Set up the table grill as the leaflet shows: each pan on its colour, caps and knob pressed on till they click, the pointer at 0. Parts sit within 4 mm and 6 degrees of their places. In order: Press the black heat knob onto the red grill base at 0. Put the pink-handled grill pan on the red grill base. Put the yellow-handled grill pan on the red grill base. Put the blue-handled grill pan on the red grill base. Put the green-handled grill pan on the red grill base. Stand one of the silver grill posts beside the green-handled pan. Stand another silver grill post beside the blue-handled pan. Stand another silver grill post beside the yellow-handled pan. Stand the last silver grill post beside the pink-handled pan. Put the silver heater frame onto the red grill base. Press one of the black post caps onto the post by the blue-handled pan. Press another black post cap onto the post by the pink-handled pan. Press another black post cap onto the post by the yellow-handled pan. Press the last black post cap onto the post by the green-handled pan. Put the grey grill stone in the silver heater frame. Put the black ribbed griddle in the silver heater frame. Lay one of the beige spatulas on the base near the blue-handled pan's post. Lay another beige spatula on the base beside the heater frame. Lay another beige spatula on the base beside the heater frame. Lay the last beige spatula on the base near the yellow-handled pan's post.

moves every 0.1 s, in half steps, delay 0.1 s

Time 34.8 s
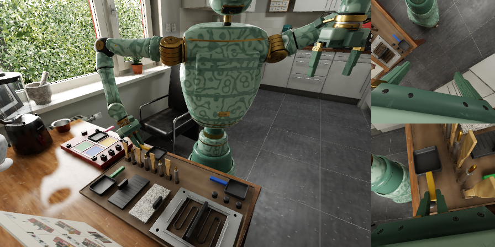C529 R444635437551581472452501412015e404525480 L609535395499600500599501510110e660489446

R518518487
R509512491
hold
hold
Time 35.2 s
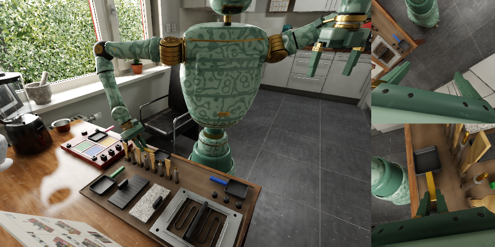C529 R448639435552581472452501412015e404528476 L609536395499600500599501510110e660489446

hold
R502500501
R502504501
R502508501
R500510500
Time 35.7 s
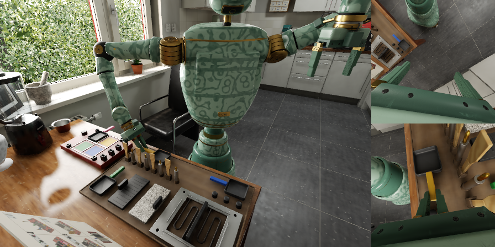C529 R448639435552581472452501412015e404529476 L609535395499600500599501510110e660489446

R500510500
R499510502
R499510502
R500498500e499500502
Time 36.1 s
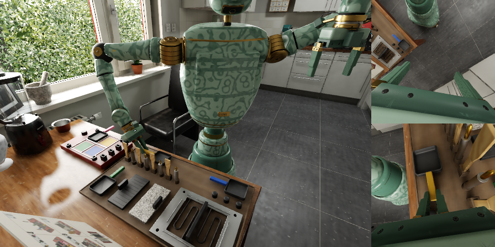C529 R448641435552581472452501413015e404530473 L609535395499600500599501510110e660489446

Re500498509
hold
hold
hold
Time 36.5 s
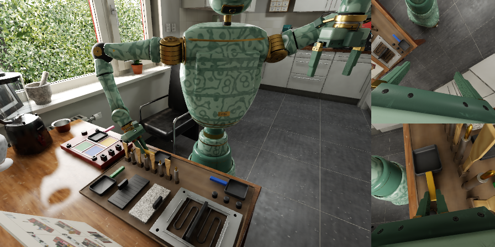C529 R448641435552581472452501412015e404530473 L609535395499600500599501510110e660489446

hold
R499498502500500500517
hold
hold
R500500500
